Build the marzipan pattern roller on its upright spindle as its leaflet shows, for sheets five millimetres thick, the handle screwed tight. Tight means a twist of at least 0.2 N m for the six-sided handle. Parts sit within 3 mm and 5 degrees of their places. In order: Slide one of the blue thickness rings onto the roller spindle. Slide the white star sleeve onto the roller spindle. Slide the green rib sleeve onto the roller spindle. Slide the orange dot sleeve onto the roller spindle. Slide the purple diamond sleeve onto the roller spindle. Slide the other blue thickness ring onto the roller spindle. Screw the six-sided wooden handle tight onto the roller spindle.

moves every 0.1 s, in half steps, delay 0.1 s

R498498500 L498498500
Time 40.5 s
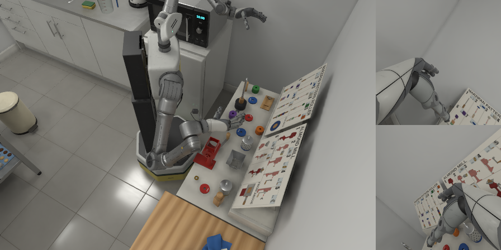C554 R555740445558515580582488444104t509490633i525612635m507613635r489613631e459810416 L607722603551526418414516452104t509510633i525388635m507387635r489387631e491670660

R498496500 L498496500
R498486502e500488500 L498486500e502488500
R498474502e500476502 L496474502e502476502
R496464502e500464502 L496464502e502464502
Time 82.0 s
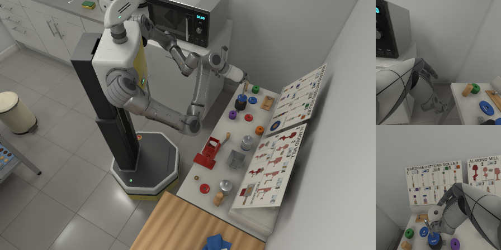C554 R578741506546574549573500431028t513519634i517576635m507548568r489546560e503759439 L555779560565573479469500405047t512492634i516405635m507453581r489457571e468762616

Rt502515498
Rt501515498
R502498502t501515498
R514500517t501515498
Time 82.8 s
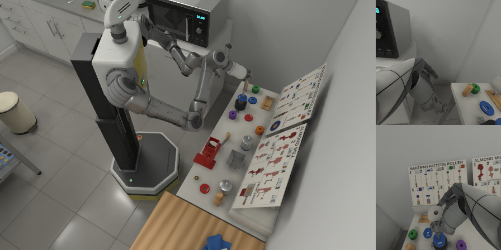C554 R584742513546574548573500431028t513518634i517576635m507548568r489546560e505756443 L555779560565573479469500405047t512492634i516405635m507453581r489457571e468762616

R507522507502500500500t501516498e507492489
R500528500t501515498e497506488
R498536496t501515497e489514491
R498554498t501515497e481522490
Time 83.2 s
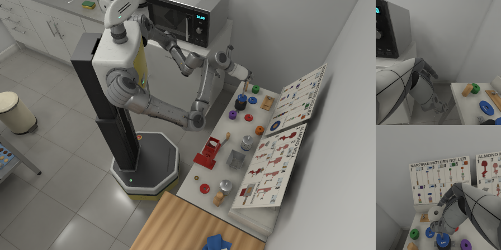C554 R586748515546574549573500431028t513518634i516576636m507548568r489546560e507754442 L555779559565573479469500405047t512492634i516405635m507453581r489457571e468762616

R496572498t501515497e475528488
R498586496t501515498e471532487
R498590496t501515498e471532489
R498592498t500515498e471530491
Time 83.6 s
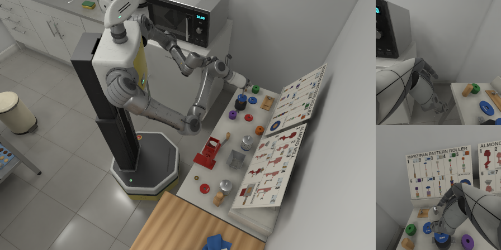C554 R586764515546574549573500431028t513518634i516576636m507548568r489546560e502759439 L555778560565573479469500405047t512492634i516405635m507453581r489457571e468762616

R496588498t500515498e473526494
R496578498t500515498e476520496
R496562498t500515498e482516498
R496542498t500515497
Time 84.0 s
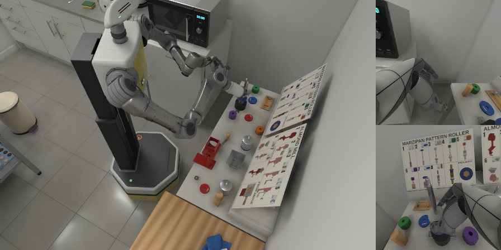C554 R586782515546574549573500431028t513518634i516576636m507548568r489546560e496765438 L555778560565573479469500405047t512492634i516405635m507453581r489457571e468762616

R498524496t500515497
R498508498t500515497
Rt500515498
Rt500515498
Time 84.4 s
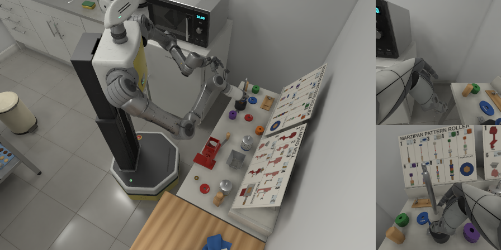C554 R586786515546574549573500432028t513519634i516576636m507548568r489546560e494767438 L555778560565573479469500405047t512492634i516405635m507453581r489457571e468762616

Rt500515498
R498500498t500510499i502490498 L498496502500502502500
Rt500502500i500498500 L496492518503506506500
R498500498t500499500i500501500 L505492530507512511500
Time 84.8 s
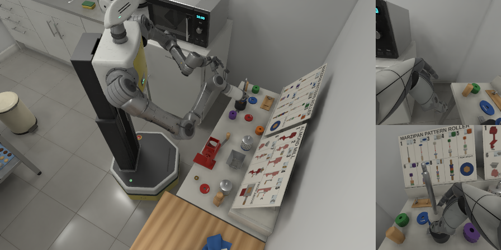C554 R586787515546574549573500432028t513518634i517576636m507548568r489546560e494767438 L555778560564574478468500405047t512492634i516405635m507453581r489457571e468762616

L540502524510518517500e527456530
Rt500499500i500501500 L577514509510520519500i500501500e555458511
L602522491510518517500e573470485
R495498492t500496500i500503500 L611526480507516515500e581482467
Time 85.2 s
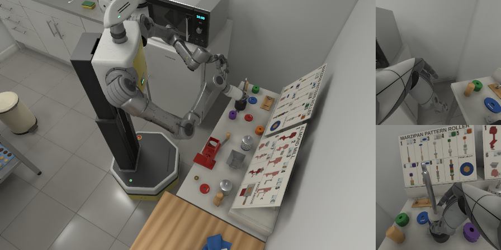C554 R586787516546574549573500431031t513517634i516578636m507548568r489546560e494767438 L566781564551582476456501410047t512492634i516405635m507453581r489457571e473754621

R480492480t499494500i500510500m500499504r500498504 L612528472507514511500e582486454
R465484463t499492500i500512500m500498508r500497507 L612528470507514511500e584486446
R447478447t499491500i500512500m499498508r500498508 L612528468507514511500e581484441
R434478432500502500500m499500507r500499506 L608528468505512510500e578484435
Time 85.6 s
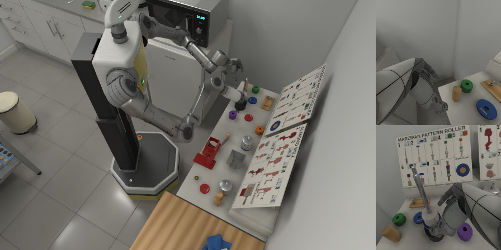C554 R581785510546574549573500431043t512509634i516589636m507547574r489544565e492768434 L589788559540588476447501415047t512493634i516406635m507453581r489457571e490751613

R427480422500506500500t500498500r500500504 L596526471505510508500e569484436
R420484417500510500500t500501500 L580520479505510508500
R414488415500512500500t500502500m500500501e438526437 L557514485504508504500
R412490414500514500500m500500501r500500501e436522437 L535506489502504502500
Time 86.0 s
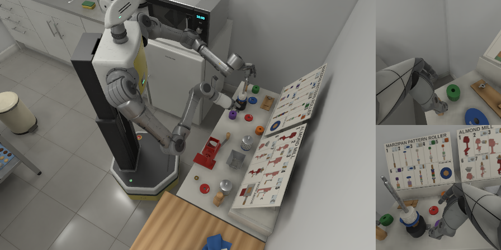C554 R566781494549574547569500428049t511506634i516594636m507547579r489543571e482774420 L609794555531592476440499420047t512493634i516406635m507453581r489457571e504747600

R412492414500514500500e430520440
R412492412500516500500e425518443 L502498496
R412492412500516500500e423514445
R414492415500516500500e423508445
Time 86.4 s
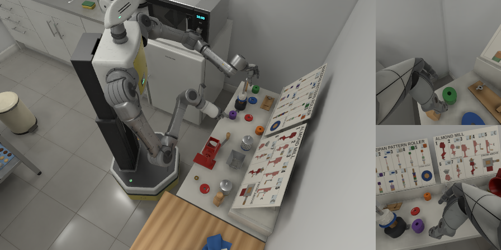C554 R548780475554573542561500421048t511507634i516594636m507547580r489543571e467779408 L612795554531592476440500420047t512493634i516406635m507453581r489457571e507746597

R423494425500514500500e429504450
R436496437500512500500e440500459
R454496454500508500500
R469496473500506500500
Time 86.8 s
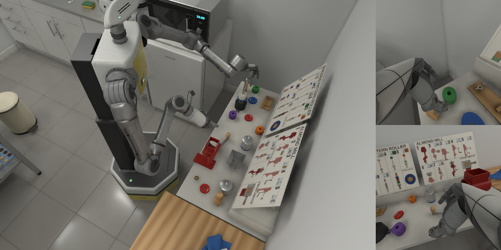C554 R533779460557573537554501416048t511507634i516594636m507547580r489543571e451780397 L612795553531592476440500420047t512493634i516406635m507453581r489457571e507746596

R485498487
hold
hold
hold
hold
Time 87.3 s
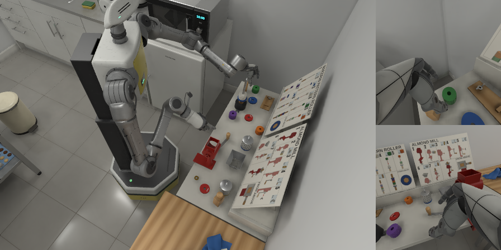C554 R531778458558573536553500415048t511507634i516594636m507547580r489543571e447780395 L612795553531592476440500420047t512493634i516406635m507453581r489457571e507746596

hold
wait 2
L502508498t500499500i500502500
L505518493t501497500i500505500
R498500500 L509528491i500505500
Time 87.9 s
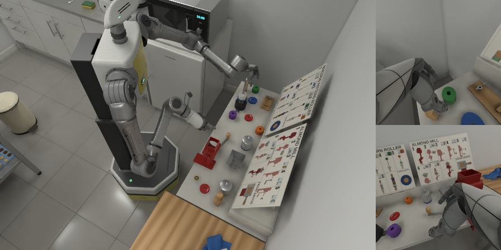C554 R531778458558573536553500415048t511507634i516594636m507547580r489543571e447780395 L612796553531592476440500420046t512492634i516407635m507453581r489457571e507747596

L511532491t501497500i500505500
L511536489t500497500i500505500
R498498500 L509536489i500505500
L507530491t500498500i500505500
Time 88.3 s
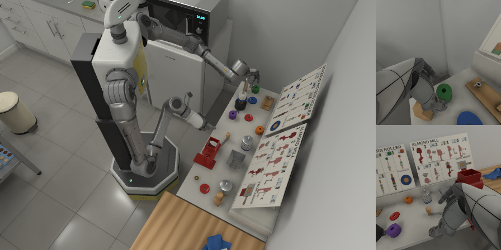C554 R531778458558573536553500415048t511507634i516594636m507547580r489543571e447780395 L615804551531592476440500420039t512488634i516414635m507453581r489457571e508749591

L505522493t500498500i500505500
L504510496t500498500i500505500
Lt500497500i500505500
L498498500i500505500
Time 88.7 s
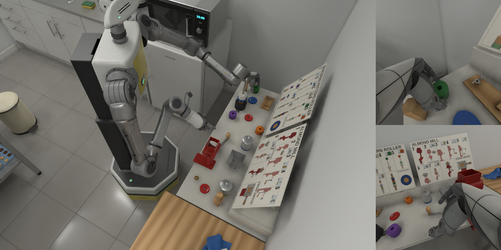C554 R531778458558573536553500415048t511507634i516594636m507547580r489543571e447780395 L616808550531592476440500420033t513486634i516420635m507453581r489457571e509751587

Lt501497500i500505500
Lt501496500i500505500
Lt500499500i500501500
Lt500495500i500506499m500500499
Lt500489498i501511497m500500497r500499497
Lt501485498i502515496m500500496r500500497
L498494500t501485498m500500496r500500497
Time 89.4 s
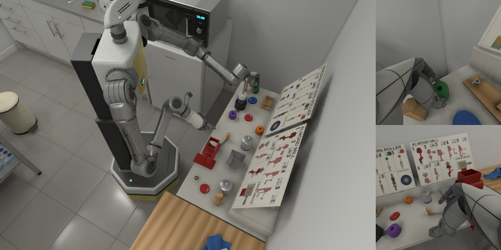C554 R531778458558573536553500415048t511507634i516594636m507547580r489543571e447780395 L616808550531592476440500420028t513483634i516425635m507453579r489457570e509751587

L496476500t501484498i502515497m500500497r500500497e507488507
L496454498t501484498m500500497r500500497e508478517
L490434495500502500500t501484498m500500497r500499497
L481422490500506500500t501484497m500500497r500499497
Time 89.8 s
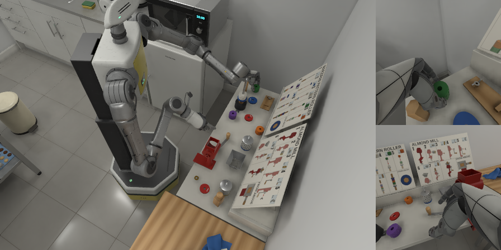C554 R531778458558573536553500415048t511507634i516594636m507547580r489543571e447780395 L616804550531592476440500420027t513483634i517426636m507453575r489456566e509749589

L466408481500510500500t501484497m500500497r500499497
L453396472500514500500t501484498m500500497r500499497e500470540
L445392467500516502500t501485498m500500497e502464540
L443392465500518502500t501485498m500499498r500499498e505464534
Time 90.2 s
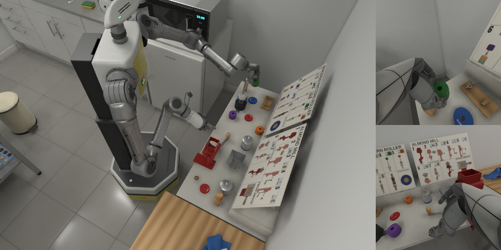C554 R531778458558573536553501415048t511507634i516594636m507547580r489543571e447780395 L610785546530592474435500424027t513482634i517425636m507453571r489455562e509744597

L440392461500520502500t501484498m500499498r500499499e504466528
L436394460500520502500t501484498m500499499e508466521
L432396460500520502500t501484498r500499500e510464517
L430402458500520502500t501485498e511464513
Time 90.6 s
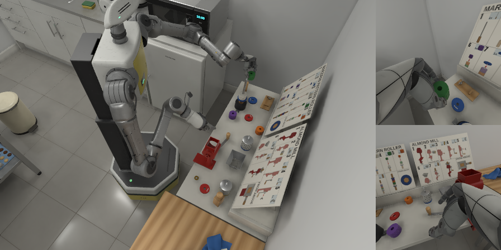C554 R531778458558573536553500415048t511507634i516594636m507547580r489543571e447780395 L597763538527592471425501433028t513483634i517425636m507452568r489454560e509737603

L436412462500520502500t501485498
L443426465500518502500t501484498
L457446472500514502500t501484498
L470462481500510502500t501484498
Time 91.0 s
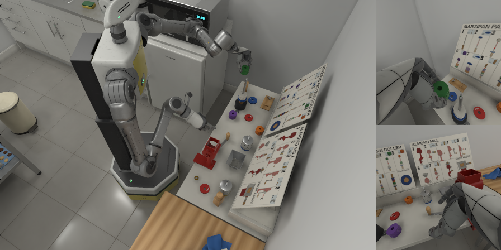C554 R531778458558573536553500415048t511507634i516594636m507547580r489543571e447780395 L584746530522592468417501444028t513483634i517425636m507452568r489453560e511731605

L483480489t501484498
Lt501484498
Lt501484498
Lt501484497
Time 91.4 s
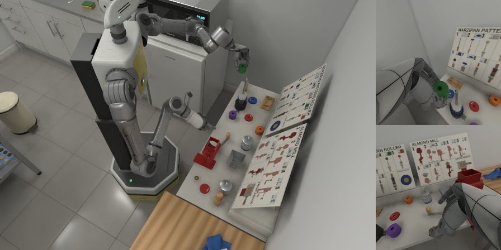C554 R531778458558573536553500415048t511507634i516594636m507547580r489543571e447780395 L580741528520592467415500448028t513482634i517425636m507452568r489453560e512729605

L500498496t501484497
L508498481t501485498
L519500464t501485498
L526502453t501485498
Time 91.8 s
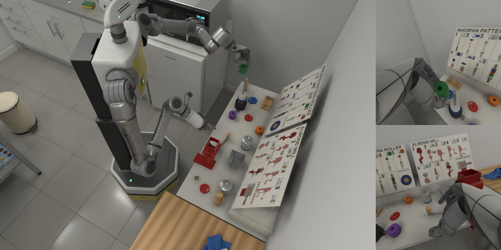C554 R531778458558573536553500415048t511507634i516594636m507547580r489543571e447780395 L582741525520592467415500448028t513482634i517425636m507452568r489453560e513729604

L526504453t501485498e526496459
L517512468t501485498
L507520485t501485498
L500528496t501485498
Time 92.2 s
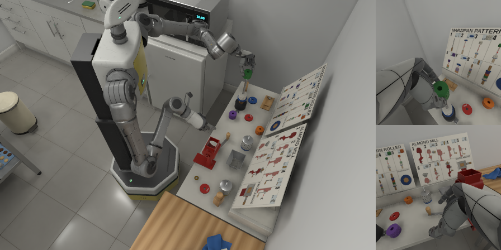C554 R531779458558573536553501415048t511507634i516594636m507547580r489543571e447780395 L587743517520592467415500448028t513483634i517425636m507452568r489453560e518729596

L498536500t501485498
L498554500t501485498
L498572500t501485498e478534506
L496586500t501485498e474540504
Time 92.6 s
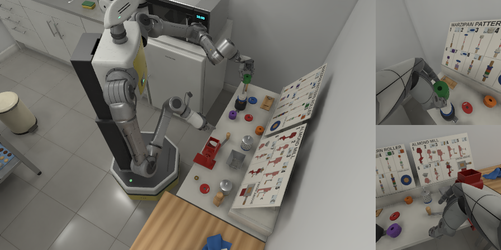C554 R531778458558573536553500415048t511507634i516594636m507547580r489543571e447780395 L587753517520592467415500448028t513483634i517425636m507452568r489453560e516734595

L496590500t501485498e472542502
L496580500t501485498e476538500
L498566500t501485498e480530500
L498548500t501485498
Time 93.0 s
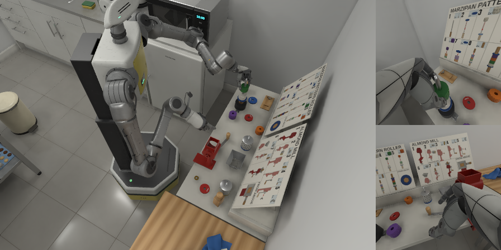C554 R531778458558573536553500415048t511507634i516594636m507547580r489543571e447780395 L587771517520592467415500448028t513483634i517425636m507452568r489453560e511741596

L498530500t501485498
L496512500t501485498
L496502500t501485498
Lt501485498
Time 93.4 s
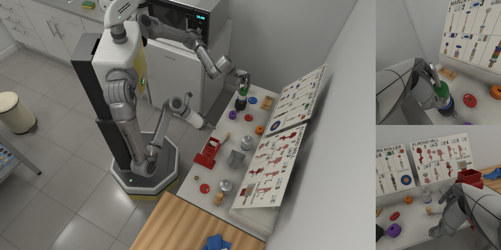C554 R531778458558573536553500415048t511507634i516594636m507547580r489543571e447780395 L587777517520592467415500448028t513483634i517425636m507452568r489453560e509745595

Lt501485498
Lt501488498i501512497
L498498500t500496499i500504499
L498500500t500501500i500499500
hold
Lt500501500
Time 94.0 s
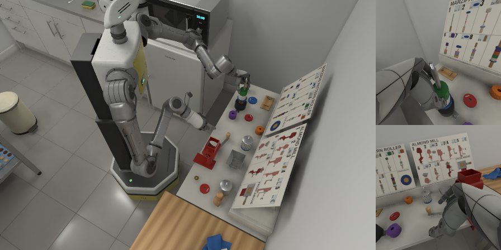C554 R531778458558573536553500415048t511507634i516594636m507547580r489543571e447780395 L587777517520592467415500448030t513484634i516424636m507452568r489453560e509745596

Li500499500
L496496502t499503500i500497500
L486492519t499505500i500491500m500501504r500501503
L474484541t499507500i500488500m500501507r500503506
L461468562t499508500i500487500m500502508r500503507
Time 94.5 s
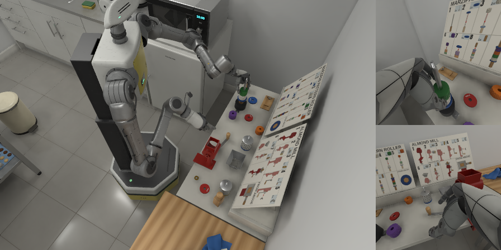C554 R531778458558573536553501415048t511507634i516594636m507547580r489543571e447780395 L586777518520592467415500448035t512487634i517419636m507452569r489454561e508745597

L458448566498500498500t499507500i500491500m500500507r500502507e470472569
L472416541496500498500m500500505e496458547
L492388501496498496500t500501500r500500503e529452507
L514386457491496495500t501498500e551462465
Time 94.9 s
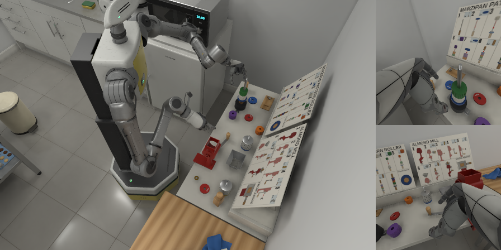C554 R531778458558573536553500415048t511507634i516594636m507547580r489543571e447780395 L579766530522591465415500447050t511496634i516406636m507453579r489457570e503740609

L529402423487494491500t501497500e560476434
L537434398483492489500e558496412
L542466384481492486500e549514399
L543496380480490484500e537526394
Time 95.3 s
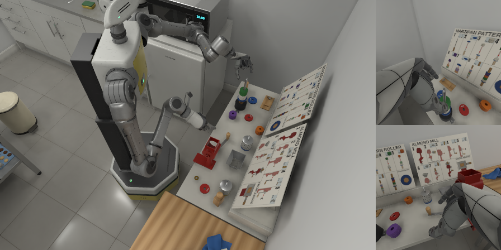C554 R531778458558573536552500415048t511507634i516594636m507547580r489543571e447780395 L584746516528587459417500444048t511493634i516406636m507453580r489457571e514735598

L544516382478490484500e523532396
L542542388478490484500e507540403
L537570400480492484500e494548414
L529596419485494487500e482554429
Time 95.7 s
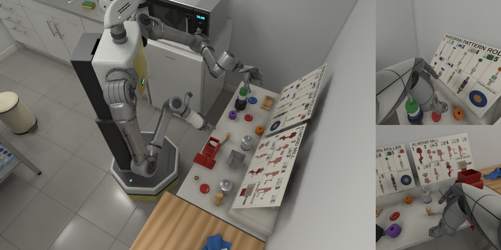C554 R531778458558573536552500415048t511507634i516594636m507547580r489543571e447780395 L595749491540577449421500438047t511493634i516406636m507453580r489457571e520741577

L521614442487496489500e471556444
L511626463491496493500e464554461
L504632478493498495500e463550469
L503624486e467544473
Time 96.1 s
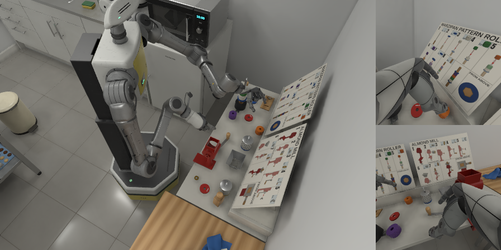C554 R531778458558573536552501415048t511507634i516594636m507547580r489543571e447780395 L601771477547569445424500435047t511493634i516406636m507453580r489457571e515751564

L501610490498500496500e471536472
L499584494498498496500e478526478
L498556498
L498528500
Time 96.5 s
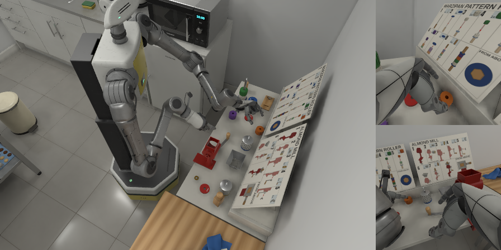C554 R531778458558573536552501415048t511507634i516594636m507547580r489543571e447780395 L602794474548567444424500435047t511493634i516406636m507453580r489457571e509759559

hold
hold
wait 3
L498498504
hold
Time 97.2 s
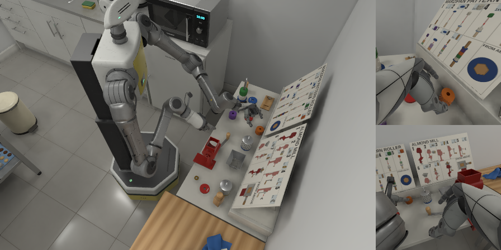C554 R531778458558573536553501415048t511507634i516594636m507547580r489543571e447780395 L602798474549567444424500435047t511493634i516406636m507453580r489457571e508760558

hold
hold
L504506496t501497500i500501499
L509514489t501496500i500502499
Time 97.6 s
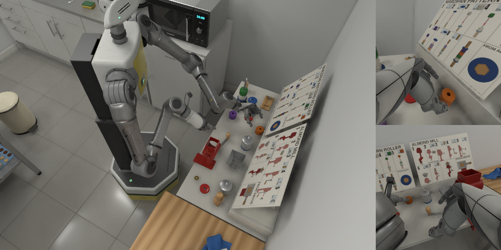C554 R531778458558573536553501415048t511507634i516594636m507547580r489543571e447780395 L602798474549567444424500434047t511493634i516406636m507453580r489457571e508760558

L513520483t501496500i500504500
L514526481t501496500i500506500
L514528481t501496500i500506500
L515528483i500505500
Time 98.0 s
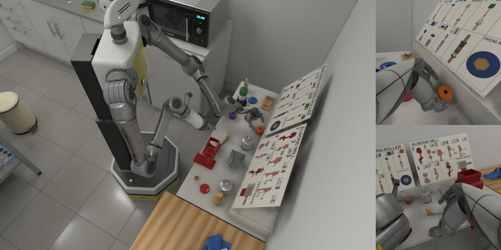C554 R531778458558573536552501415048t511507634i516594636m507547580r489543571e447780395 L605803471549567444424500435039t512488634i517412635m507453580r489457571e508760552

L513524485t501497500i500505500
L509518489i499505500
L503506494i499505500
L500500500t500498500i500505500
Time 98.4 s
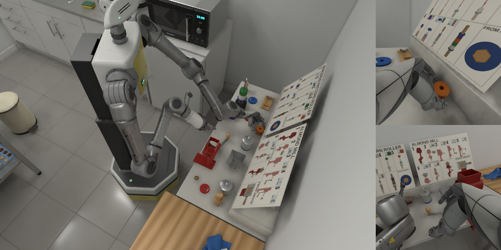C554 R531778458558573536552501415048t511507634i516594636m507547580r489543571e447780395 L608808467549567444424500435033t513485634i516418635m507453580r489457571e508759545

Lt500497500i500505500
Lt500497500i500505500
Lt501496500i500505500
Lt500497500i501503500
Lt500491499i501508498m500500498r500500498
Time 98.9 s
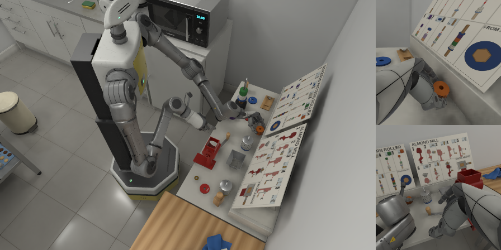C554 R531778458558573536553501415048t511507634i516594636m507547580r489543571e447780395 L608808467549567444424500435029t513483634i516423636m507453580r489457571e508759544

Lt501486498i502513497m500500496r500500497
Lt501486498i502513497r500500497
L498492502t501484498i502514497m500500497r500500497
L496472502t501485498m500500497r500500497e511490511
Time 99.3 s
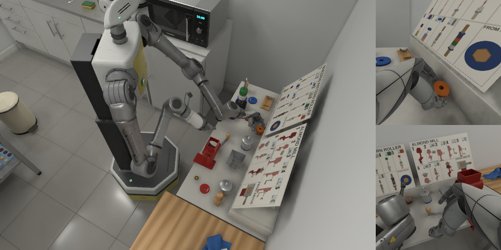C554 R531778458558573536553501415048t511507634i516594636m507547580r489543571e447780395 L608808467549567444424500434027t513482634i517424635m507453576r489457568e508759544

L493450507t501485498m500500497r500500497
L482430518t501485498i501515497m500500497r500499497
L466420527t501485498m500500497r500499497e505498558
L448410543t501485498m500500497r500499497e501500576
